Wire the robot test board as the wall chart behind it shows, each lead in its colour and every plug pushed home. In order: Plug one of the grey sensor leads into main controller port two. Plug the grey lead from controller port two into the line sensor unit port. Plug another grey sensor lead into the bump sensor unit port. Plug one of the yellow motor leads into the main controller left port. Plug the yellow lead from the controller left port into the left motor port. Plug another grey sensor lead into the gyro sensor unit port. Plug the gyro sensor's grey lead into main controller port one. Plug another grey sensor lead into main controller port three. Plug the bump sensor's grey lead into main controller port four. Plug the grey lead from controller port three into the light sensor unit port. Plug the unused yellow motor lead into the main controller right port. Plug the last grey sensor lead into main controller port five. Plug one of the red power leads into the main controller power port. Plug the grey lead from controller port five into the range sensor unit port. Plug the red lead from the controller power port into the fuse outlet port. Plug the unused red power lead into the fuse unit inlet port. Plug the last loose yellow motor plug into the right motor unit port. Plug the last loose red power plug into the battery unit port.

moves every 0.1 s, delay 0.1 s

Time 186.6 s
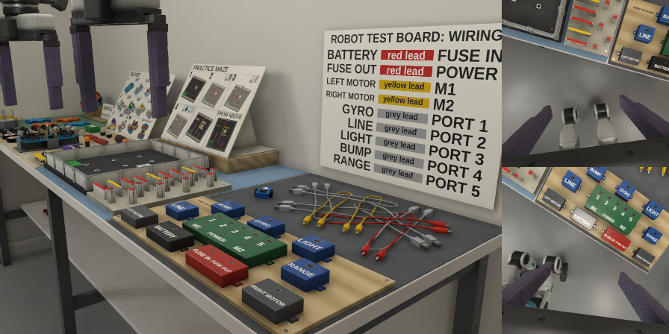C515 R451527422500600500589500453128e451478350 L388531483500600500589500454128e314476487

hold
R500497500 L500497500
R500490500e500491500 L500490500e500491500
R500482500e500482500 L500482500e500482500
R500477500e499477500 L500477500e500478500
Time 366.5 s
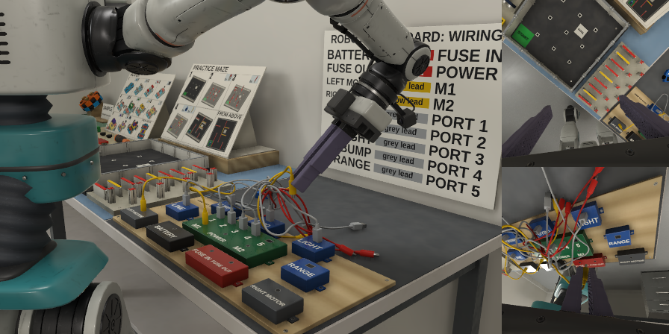C515 R517558432436577493518505402010e510478389 L410514540500600500600500497128e342459512

R500500500
hold
R500500500500500500500
R498501499500503500500
R495502498500507501500
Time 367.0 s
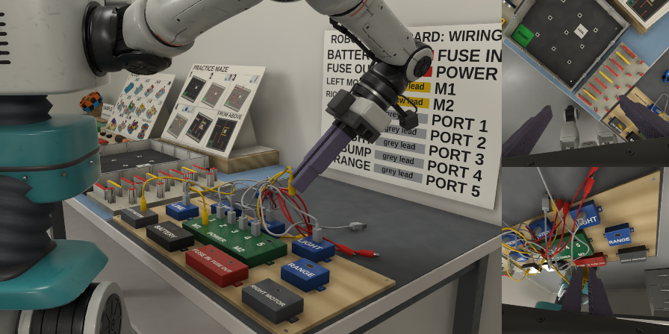C515 R517558432436576493516505401010e510477389 L410515540500600500600500497128e342459512

R491503495501513502500
R487504494501518502500
R485506495500519502500e480492487
R485506496500519503500e489466507
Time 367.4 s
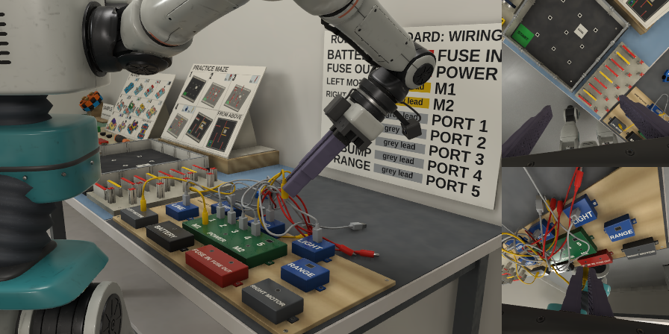C515 R513560430434575506497506400010e504477384 L410515540500600500600500497128e342459512

R485507498500521503500e497449525
R485508500499524503500e500454529
R485510502499525502500e500468524
R485511505499526502500e499480517
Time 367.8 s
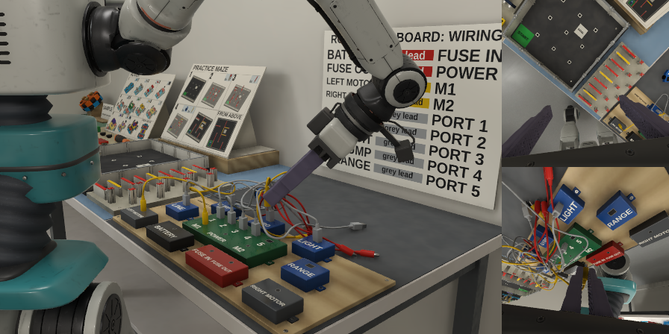C515 R506563429436572528464504407010e501460391 L410515540500600500600500497128e342459512

R487511508498524502500e499489511
R489512511499520502500e499495505
R491513511499515501500e500500499
R494513509500512501500e500504495
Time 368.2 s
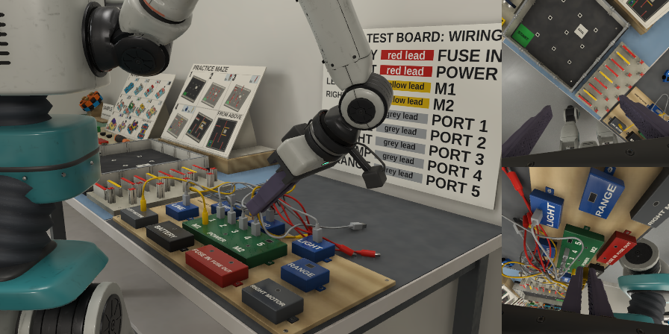C515 R500568432448571548433501425010e501454396 L410515540500600500600500497128e342459512

R497512506500508500500e500506494
R498509503500504500500
R499504501
R500501501
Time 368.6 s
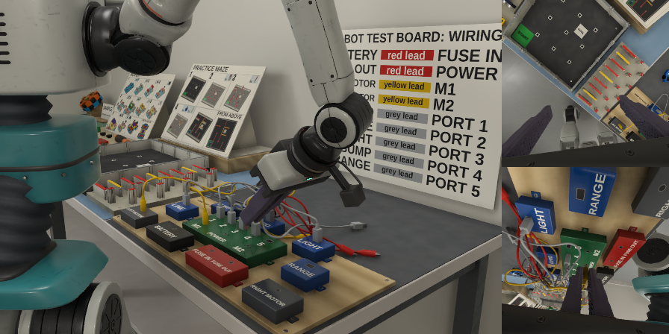C515 R498574435454570554424500435010e501457394 L410515540500600500600500497128e342459512

hold
R500500500
hold
R500503499
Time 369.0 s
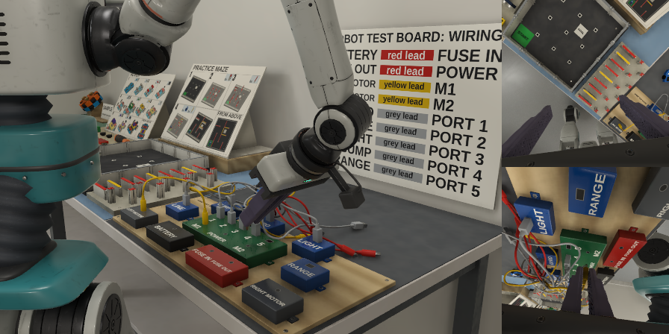C515 R498574435454571554424500435010e501457394 L410515540500600500600500497128e342459512

R500509498
R501513498
R501513499
R500512500
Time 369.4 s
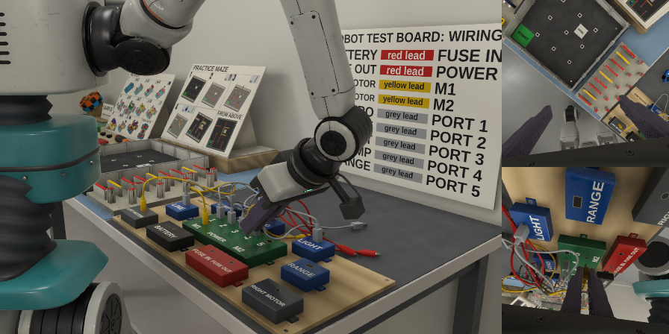C515 R498577435454570554424500435010e503460393 L410514540500600500600500497128e342459512

R500510500
R500509500
R501509500
R500508500
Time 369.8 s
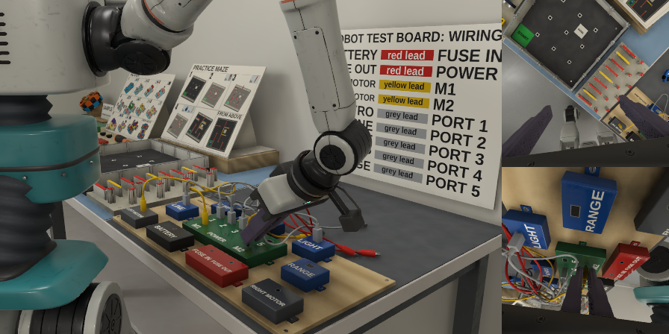C515 R498582435454570554424500435010e505464392 L410514540500600500600500497128e342459512

R500509500
R500510500498500499500
R501510500
R501509500
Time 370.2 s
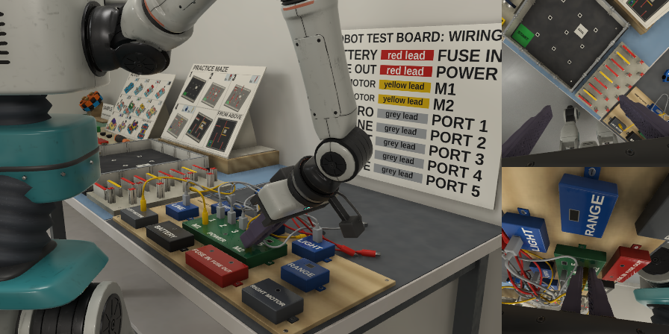C515 R498583435453569555424500435010e506466391 L410515540500600500600500497128e342459512

hold
hold
R501508499
hold
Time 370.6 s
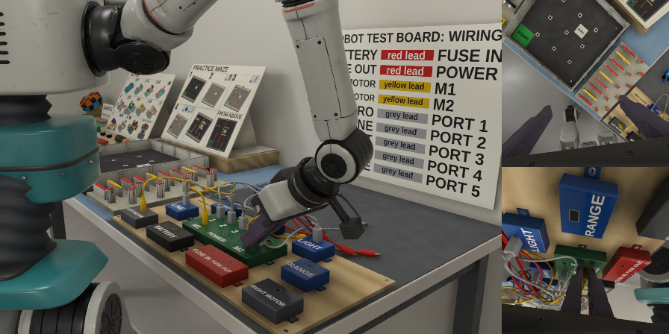C515 R498584435453569555424500435010e506466391 L410515540500600500600500497128e342459512

R501510499
R501511499
hold
hold
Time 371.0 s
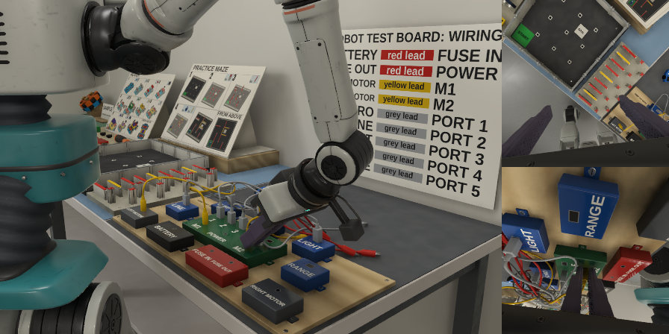C515 R498584435453568556424500435010e506467391 L410515540500600500600500497128e342459512

hold
hold
R501506498
R501503499
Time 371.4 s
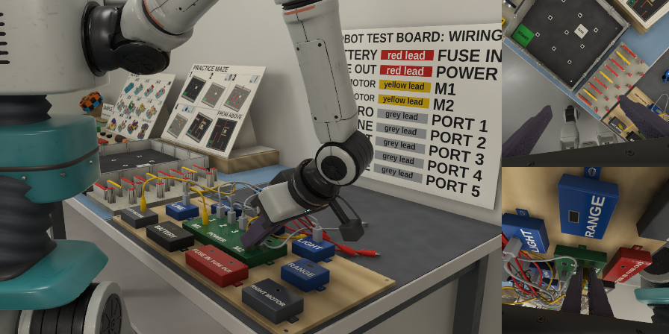C515 R498584435453568556424500435010e506467391 L410515540500600500600500497128e342459512

R501501499
R501499499
hold
hold
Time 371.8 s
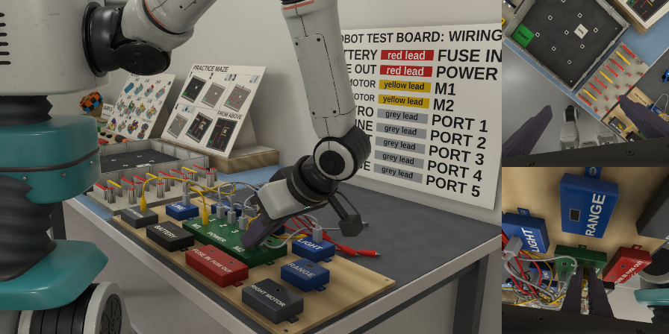C515 R498584435454571554424500435010e506465392 L410514540500600500600500497128e342459512

R500500499
R500502499500500500511
hold
hold
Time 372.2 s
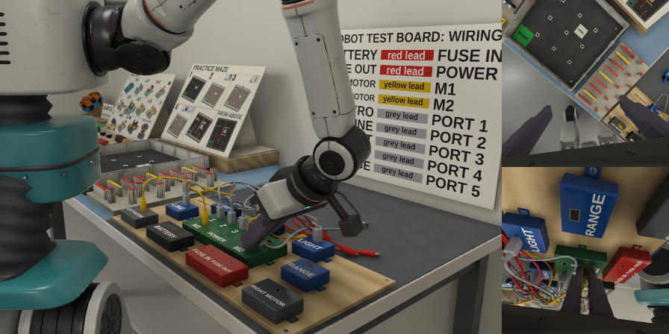C515 R498584435454570554424500435010e506465392 L410514540500600500600500497128e342459512

hold
R501500500
R502497498
R505492495500499501500
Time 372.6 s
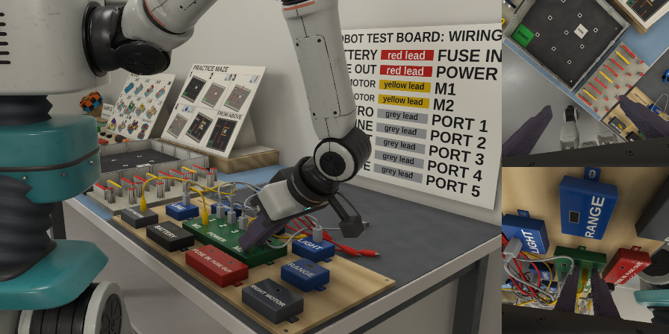C515 R499584435454571554424500435021e506466392 L410514540500600500600500497128e342459512

R511483493503497506500
R516474493506494511500
R517467497508489511500e515506512
R515464503509485508500e514503514
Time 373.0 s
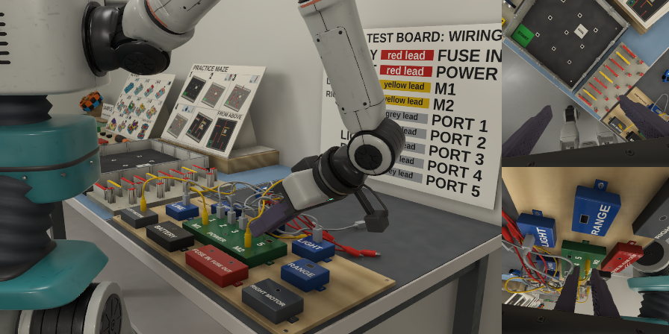C515 R504575432443562554429496429021e508466393 L410514540500600500600500497128e342459512

R512467511509480501500e509497513
R511474516509475493500e505492513
R511485518508469487500
R511496519507464482500
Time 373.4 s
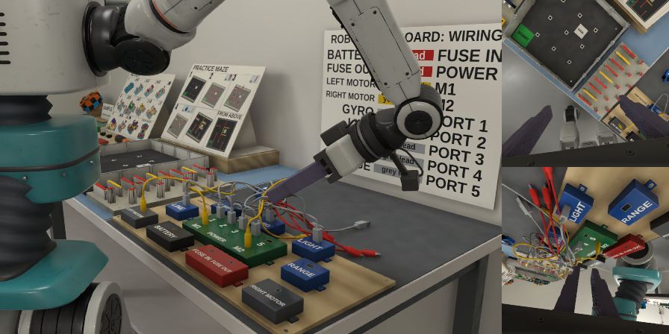C515 R510562437429559539458508410021e512464400 L410515540500600500600500497128e342459512

R512503518506461480500e504497508
R512505516503460479500e502502501
R514506516501464477500e501500502
R516505516499470476500e500492508
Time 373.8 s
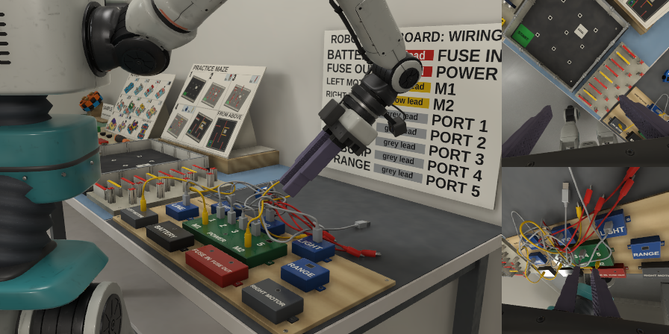C515 R514563443435576506513518403021e513463404 L410514540500600500600500497128e342459512

R516504517498479475500e496484510
R515502519499489474500e490480508
R515501521502501472500e483477503
R515501521506511471500
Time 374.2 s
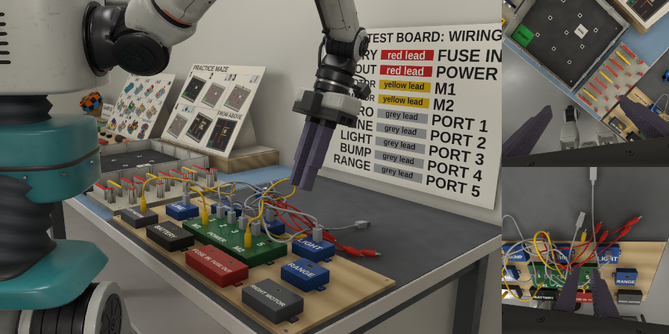C515 R522565452475596487549500413021e512456408 L410515540500600500600500497128e342459512

R515502522510516472500e479479498
R515504522513517474500e485487498
R512511519512513480500e499497503
R509518515508508486500e513509506
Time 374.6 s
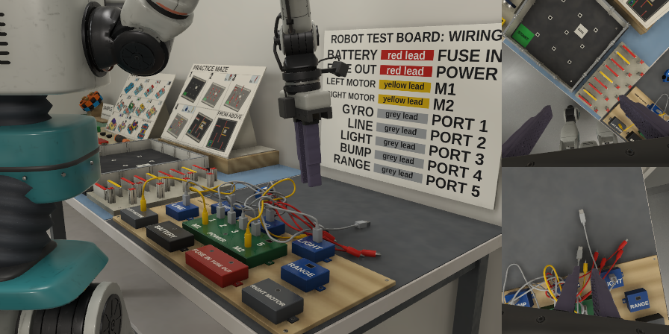C515 R528566462515599502528498404021e504448408 L410514540500600500600500497128e342459512

R506521510504503492500
R504520505501500496500
R502514501
R501508500
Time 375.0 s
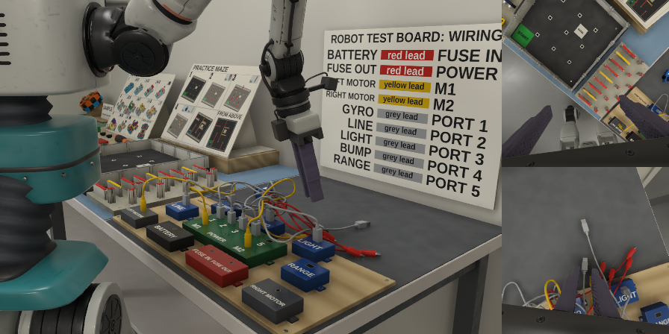C515 R530575466525597506524500403021e510453411 L410514540500600500600500497128e342459512

R500503500
hold
R500500500
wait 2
R501503500500498500500
